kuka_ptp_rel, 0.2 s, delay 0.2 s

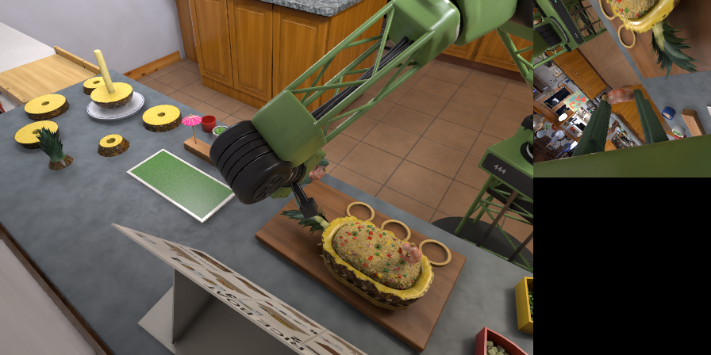R joints 4 48 73 -21 108 -93, 842 -132 198, -73 -29 -61, 66 -10 -74, 37. Torso joints 580. Base. Camera 1168 259 650, -35 -64 -69, -88 48 -1

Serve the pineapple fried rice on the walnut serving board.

PTP_REL {A1 -1.96, A2 -0.90, A3 2.28, A4 -2.41, A5 -2.11, A6 -11.39}
GRIP(35.5)
